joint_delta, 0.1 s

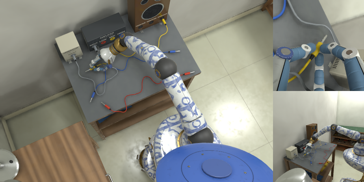R joints -6 66 11 61 -127 -61 125, 630 330 52, -8 82 -57, 84 36 40, 10, tips 0 -14 146, 10 6 144, -11 9 146. Torso joints 552. Base. Camera -1 332 1570, 27 -11 -96, -36 -93 0

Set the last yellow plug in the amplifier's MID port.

R519440514617558594472490t500502499i501500501m502497498 B500500500
